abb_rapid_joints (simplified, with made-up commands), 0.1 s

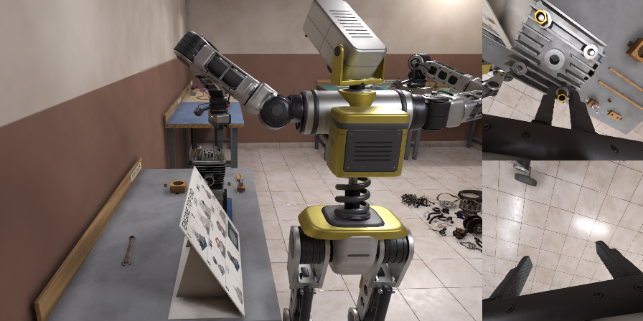R joints 93 68 -71 105 -83 110 -82, 400 -339 1142, 1 0 -100, 87 50 1, 100. L joints -18 128 -2 111 -61 59 128, 371 398 1050, 0 1 -100, 94 34 1, 22. Torso joints 479. Base. Camera -977 339 1431, 95 -2 -32, -2 -100 0
T_ROB_R: MoveAbsJ [92.6,68.3,-70.5,105.4,-83.0,110.5,-81.5], v10, fine, tool0;
T_ROB_R: g_MoveTo 99.5;
T_ROB_L: MoveAbsJ [-18.1,127.8,-1.7,110.8,-60.6,58.7,128.3], v10, fine, tool0;
T_ROB_L: g_MoveTo 22.1;
Set_torso [479.2];
Set_base [0.0,0.0,0.0];

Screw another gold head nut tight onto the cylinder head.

T_ROB_L: MoveAbsJ [-18.1,127.7,-1.6,110.8,-60.6,58.7,128.2], v10, fine, tool0;
T_ROB_L: g_MoveTo 0.1;
Set_base [0.1,0.0,0.0];
